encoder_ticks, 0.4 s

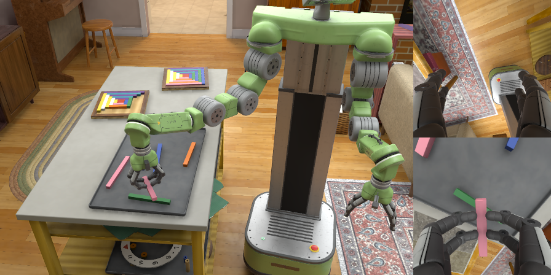R joints 34 41 43 25 125 141 -38, 563 -518 886, -1 2 -100, -63 78 2, 12, tips 18 -15 130, 18 13 130, -18 14 130, -18 -14 130. L joints 8 -24 91 47 61 -149 131, 473 256 833, 0 1 -100, -19 -98 -1, 126, tips 18 74 147, 18 -74 147, -18 -74 147, -18 74 147. Torso joints 599. Base. Camera 1562 0 1848, -79 -23 -57, -27 96 -2
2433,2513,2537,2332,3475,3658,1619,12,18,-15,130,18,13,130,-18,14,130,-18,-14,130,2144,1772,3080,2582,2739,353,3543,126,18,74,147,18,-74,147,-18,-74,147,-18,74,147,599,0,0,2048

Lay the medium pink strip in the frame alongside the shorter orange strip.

2478,2525,2471,2411,3446,3697,1926,0,18,-12,128,18,6,126,-18,7,126,-18,-6,126,2144,1772,3080,2582,2739,353,3543,126,18,74,147,18,-74,147,-18,-74,147,-18,74,147,599,0,0,2048
